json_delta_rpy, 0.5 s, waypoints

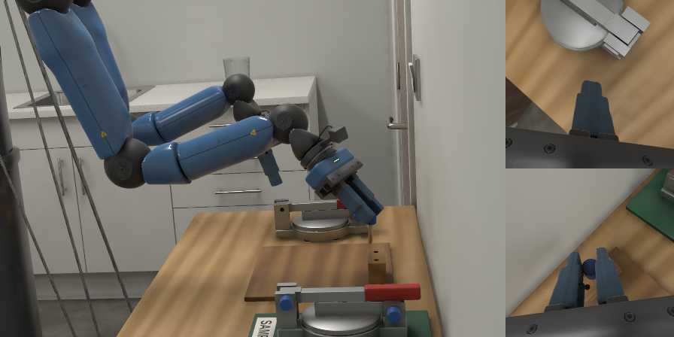R 634 -419 144, 57 -44 -70, -72 -68 -16, 18. L 511 20 108, 29 -19 -94, -93 -30 -23, 0. Base. Camera 324 -1852 584, 7 97 -23, 99 -9 -7

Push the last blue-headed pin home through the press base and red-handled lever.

{"right": {"position": {"x": -23.7, "y": 44.2, "z": -9.5}, "rotation": {"roll": 19.9, "pitch": 2.4, "yaw": -3.2}, "grip": 0.00}, "left": {"position": {"x": 1.9, "y": -0.9, "z": -16.0}, "rotation": {"roll": -11.8, "pitch": 1.5, "yaw": 15.6}}, "base": {"forward": 0.1, "left": 0.1, "turn_left": 0.0}}
